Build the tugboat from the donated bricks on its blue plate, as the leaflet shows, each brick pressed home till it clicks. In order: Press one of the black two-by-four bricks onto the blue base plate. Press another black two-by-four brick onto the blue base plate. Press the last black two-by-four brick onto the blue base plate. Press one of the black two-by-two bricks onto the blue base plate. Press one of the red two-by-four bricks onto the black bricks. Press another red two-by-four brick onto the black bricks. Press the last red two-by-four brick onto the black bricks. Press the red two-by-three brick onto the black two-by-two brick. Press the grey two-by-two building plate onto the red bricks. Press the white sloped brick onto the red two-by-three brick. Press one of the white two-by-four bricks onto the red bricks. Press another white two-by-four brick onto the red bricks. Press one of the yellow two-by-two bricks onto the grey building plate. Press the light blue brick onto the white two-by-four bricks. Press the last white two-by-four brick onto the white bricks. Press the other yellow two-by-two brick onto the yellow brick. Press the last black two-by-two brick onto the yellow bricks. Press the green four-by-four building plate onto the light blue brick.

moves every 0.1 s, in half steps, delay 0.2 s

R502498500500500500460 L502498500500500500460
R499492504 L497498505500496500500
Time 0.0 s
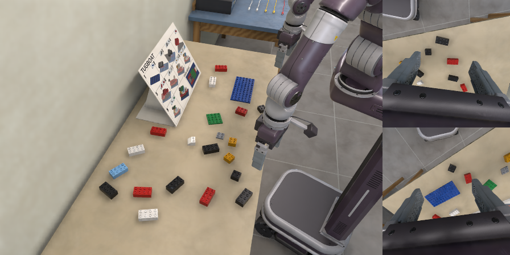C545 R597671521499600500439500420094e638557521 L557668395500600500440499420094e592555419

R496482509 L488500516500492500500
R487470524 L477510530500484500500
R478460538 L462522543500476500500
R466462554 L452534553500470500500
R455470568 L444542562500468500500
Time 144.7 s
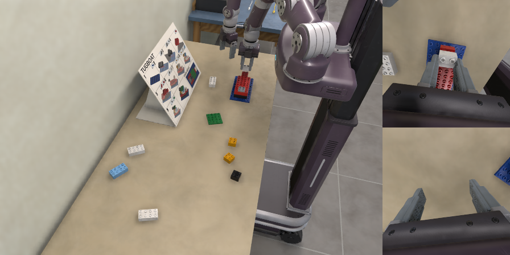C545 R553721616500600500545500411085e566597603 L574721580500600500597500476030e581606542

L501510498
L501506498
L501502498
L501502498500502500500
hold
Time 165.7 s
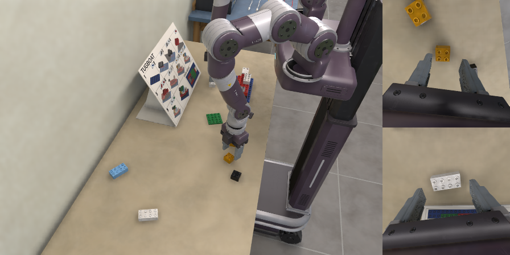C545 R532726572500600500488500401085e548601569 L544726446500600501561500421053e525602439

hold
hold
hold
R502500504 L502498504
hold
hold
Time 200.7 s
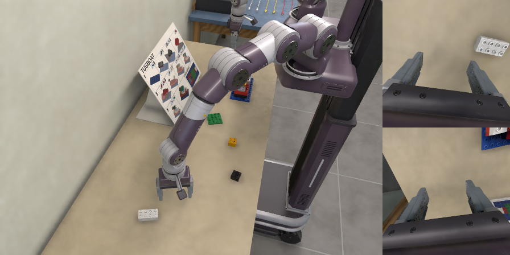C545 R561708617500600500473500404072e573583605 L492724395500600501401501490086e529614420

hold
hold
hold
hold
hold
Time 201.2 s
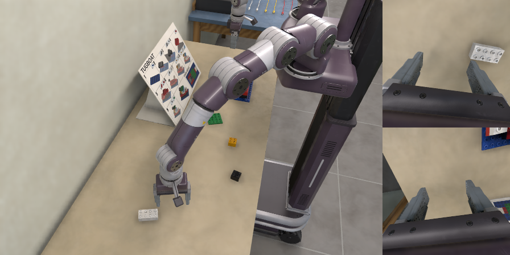C545 R561708618500600500473500404072e573583605 L490726392500600500400500491086e529618419

L502498501
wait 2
B504502500
B514509500
L499500502 B527517499
B536522499
B538522499
B532518500
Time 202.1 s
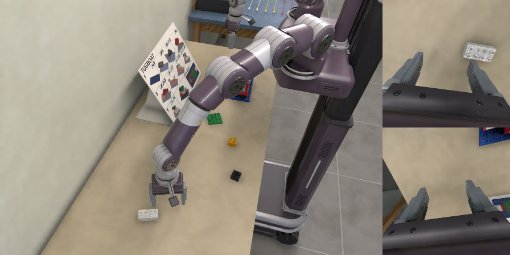C545 R556708616499600499473499404072e567583603 L485725391500600500400499491086e523618417

B520511500
L512488503501500503500
hold
hold
hold
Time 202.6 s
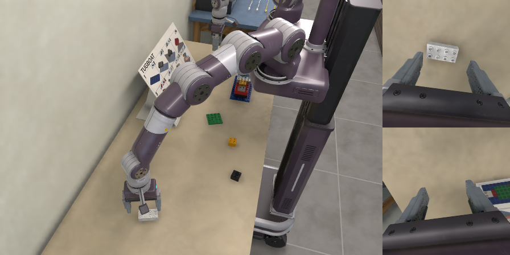C545 R540708612500600500473500404072e553583599 L468727387500600500400500492086e508617413

hold
hold
hold
hold
hold
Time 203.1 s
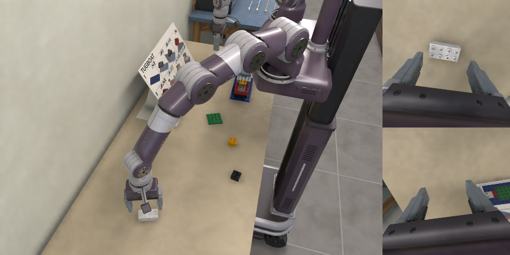C545 R539708612500600500473500404072e552583599 L468727387500600500400500492086e508619414

hold
L502502497
L507508493
L508516491
L508524491
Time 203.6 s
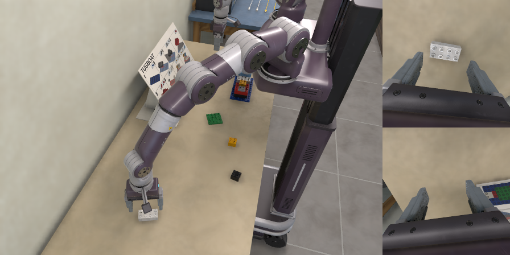C545 R540708612500600500473500404072e552583599 L468727386500600500400500492086e508619413

L506530494
L503532499
L502522501
L502510501499498502466
L502502501
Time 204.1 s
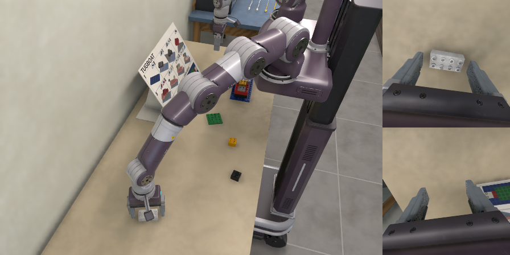C545 R540708612500600500473500404072e552583599 L470734385500600501400500492086e509627413

L502500501500500500500
hold
L502500501
hold
hold
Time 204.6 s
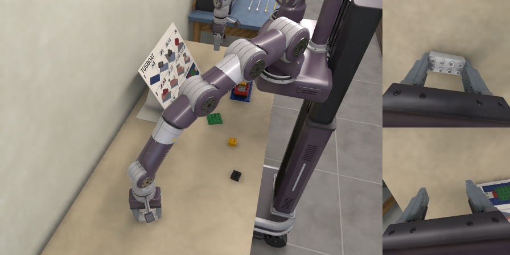C545 R540708612500600500473500404072e552583599 L470736385500600500400500491062e510629413

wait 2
L502482501
L503466502
L509450515
L517448535500502500500
L530452560500504500500
L542458582501506498500
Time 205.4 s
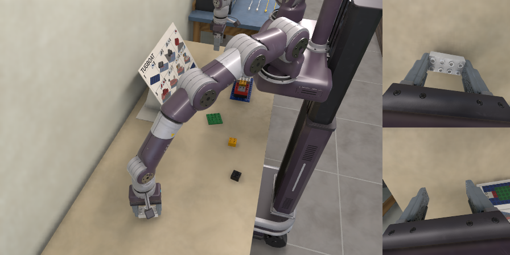C545 R540708612500600500473500404072e552583599 L470730386500600500400500491062e509621413

L546464595501506498500
L546470597501506498500
L548476598
L548478598503506499500
L548478598503506499500
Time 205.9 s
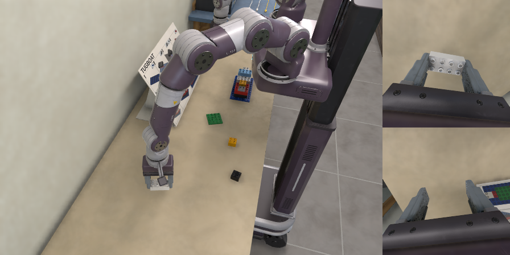C545 R540708612500600500473500404072e552583599 L480720407499600499400499496062e506599422

L548480598501506498500
L548482601501506498500
L548484598501506498500
L548486598501506498500
L546486597501506498500
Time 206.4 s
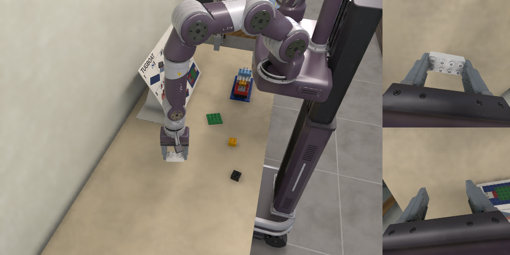C545 R540708612500600500473500404072e552583599 L492715434499600500400499501062e505589438

L544486596501506498500
L545486599503506499500
L548488598502506501500
L548490598502506501500
L546492597503506499500
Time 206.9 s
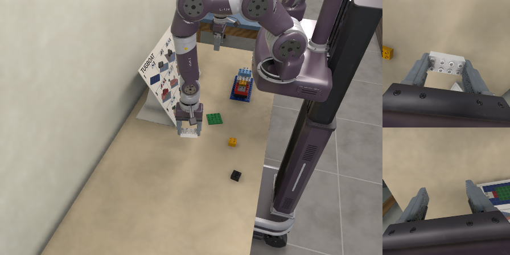C545 R540708612500600500473500404072e552583599 L504711461500600499400500506062e506584461

L548492598501506498500
L548490598501506498500
L545490599503506499500
L545492599503506499500
L544494596503506499500
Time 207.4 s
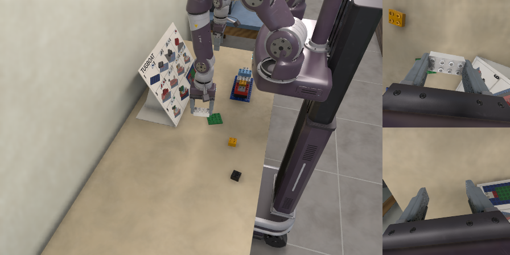C545 R540708612500600500473500404072e552583599 L518708491499600499401499512062e519581495

L544494596504506498500
L543492598504506498500
L543492598501506498500
L546494597500506500500
L546496597500506500500
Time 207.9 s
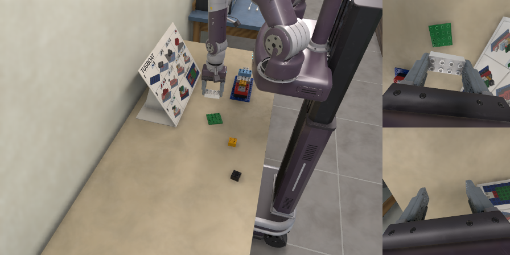C545 R540708612500600500473500404072e552583599 L529707515500600500401500517062e533580510

L547496600502506501500
L546496597503506499500
L543498591
L538504577501504498500
L531508561
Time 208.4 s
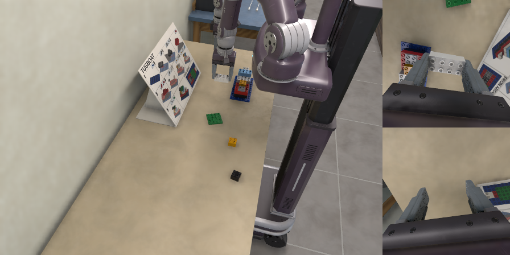C545 R540708612500600500473500404072e552583599 L541706542499600499402499522062e548582522

L520510539503502499500
L510510521
L504506508502502501500
hold
hold
